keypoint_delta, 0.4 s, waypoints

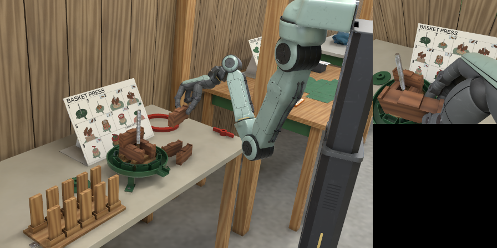R 40 648 1584, -29 85 -43, -84 0 55, 20, tips 19 34 149, 32 72 151, 8 73 150, -13 51 67. Base. Camera 930, 3 41 91, 100 -8 0

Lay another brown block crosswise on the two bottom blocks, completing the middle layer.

R412562466481498509507499495t505530490i496483494m499488494r500500500 B500500500
